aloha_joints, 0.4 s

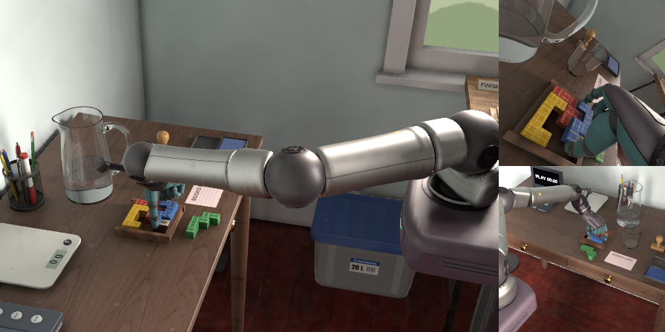R joints -36 89 -70 57 40 65 81, 678 -11 37, -3 -1 -100, 7 -100 0, 51, tips 16 3 124, 15 92 125, 6 45 62, -10 43 56, -22 42 51. Torso joints 684. Camera 192 1134 977, 20 -81 -55, -97 -26 3
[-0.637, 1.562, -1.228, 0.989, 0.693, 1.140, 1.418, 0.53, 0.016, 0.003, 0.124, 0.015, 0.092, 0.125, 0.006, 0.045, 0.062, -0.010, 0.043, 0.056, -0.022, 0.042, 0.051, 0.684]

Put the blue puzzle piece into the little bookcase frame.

[-0.637, 1.555, -1.230, 0.991, 0.690, 1.143, 1.413, 0.55, 0.016, 0.001, 0.124, 0.015, 0.094, 0.125, 0.006, 0.045, 0.062, -0.010, 0.043, 0.056, -0.021, 0.041, 0.052, 0.684]
